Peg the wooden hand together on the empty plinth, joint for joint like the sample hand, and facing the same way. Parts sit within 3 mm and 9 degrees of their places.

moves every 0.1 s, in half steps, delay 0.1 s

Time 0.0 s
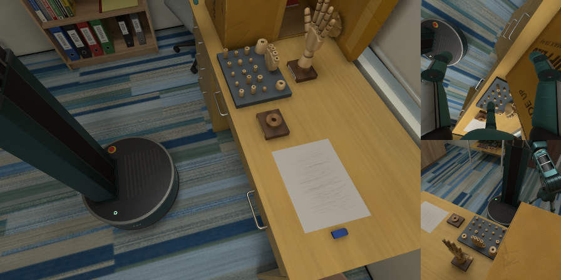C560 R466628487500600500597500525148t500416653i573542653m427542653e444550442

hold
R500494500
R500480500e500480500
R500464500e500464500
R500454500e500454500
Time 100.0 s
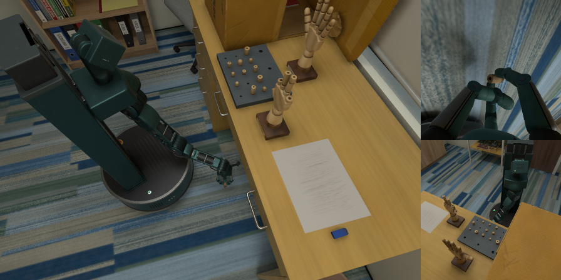C560 R511856375506595468484469406028t500530606i515509654m483510654e447773397

R514466456521532495500
R512462454520530494500
R514458453520530494500
R512456451521530492500
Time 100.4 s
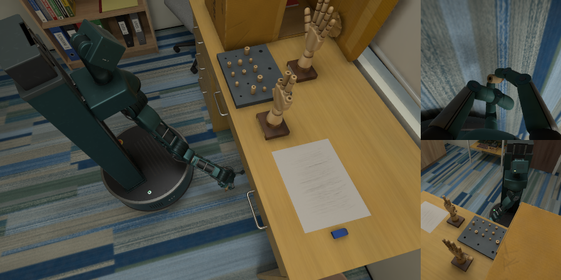C560 R514849366504598482463484409028t500530606i515509654m483510654e449770389

R512452451522530491500
R509448449522530491500
R511444447522528491500
R509438446524528489500
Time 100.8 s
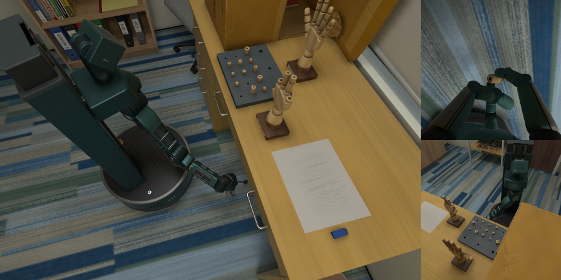C560 R516839357508600496443501418028t500530606i515509654m483510654e449767381

R508434444525526488500
R505430442526526486500
R503426440525524485500
R500418441525522485500
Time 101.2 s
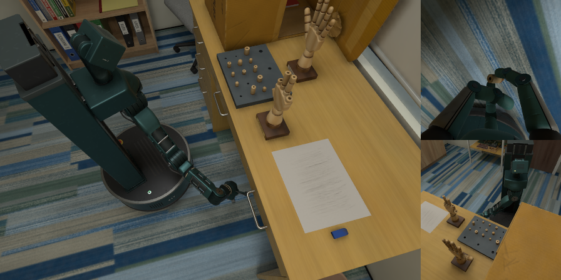C560 R518826346517598511429520432028t500529606i515509654m483510654e449763372

R497412441525522485500
R493410442525520482500
R489408444523516481500
R487406450523512481500
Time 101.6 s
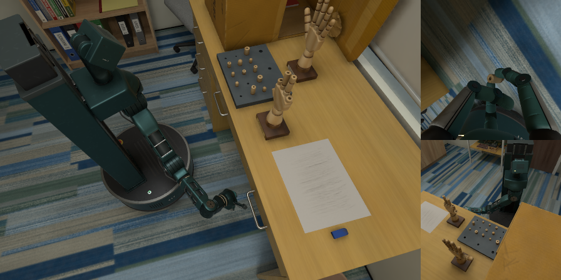C560 R518808334531592525423539449028t500530606i515509654m483510654e446758362

R485404451522510482500
R483404457522508482500
R480402460520506481500
R476402464518504481500
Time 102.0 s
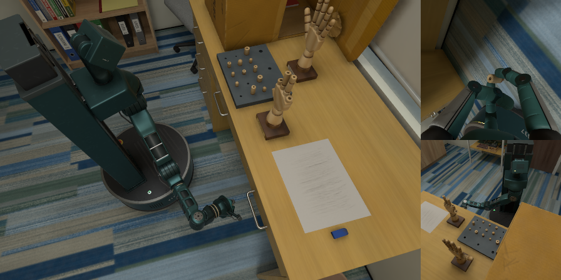C560 R516788324545582536426556462028t500529606i515509654m483510654e443753353

R475400469518502481500
R473400476518500481500
R471400481516496482500
R470398486515492481500
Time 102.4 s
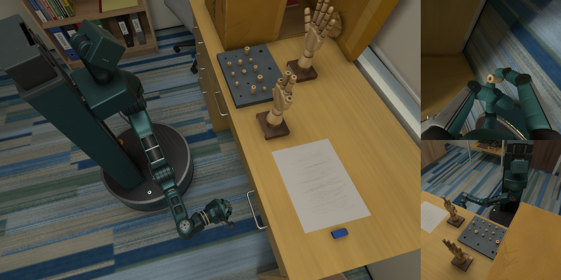C560 R511767318556570544434570472028t500530606i515509654m483510654e439747346

R470398491512490481500
R470404500511488483500
R473410505509488484500
R479428508509488487500
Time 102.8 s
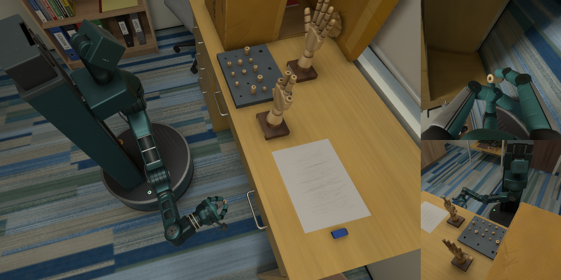C560 R505746316561558554446580475028t500530606i515509654m483510654e436741341

R486450509507490490500
R493474505504494496500
R499490501
hold
